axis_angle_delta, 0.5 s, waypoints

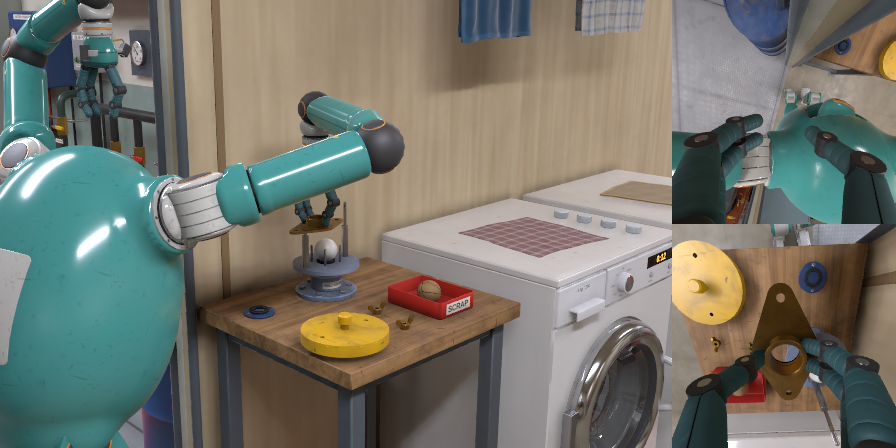R 471 -182 214, 0 0 -100, 19 98 0, 36, tips 0 -27 145, 12 26 146, -12 27 146. L 201 158 450, 0 0 -100, 0 -100 0, 46, tips 0 32 145, 12 -31 147, -12 -31 147. Base. Camera -941 -1218 672, 79 55 -26, 57 -82 0

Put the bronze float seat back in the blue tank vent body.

right position: 8.7 4.2 4.5; rotation: -0.48 -0.84 -0.25 0.1; gripper: 2.2; thumb: 0.0 3.0 -1.3; index: 0.0 -2.4 -0.8; middle: 0.0 -2.6 -0.9
left position: -0.1 0.0 0.0; rotation: -0.58 -0.26 -0.77 0.1; thumb: 0.0 0.0 0.1; index: 0.0 0.0 0.0; middle: 0.0 0.0 0.0
base: 0.0 0.0 0.0
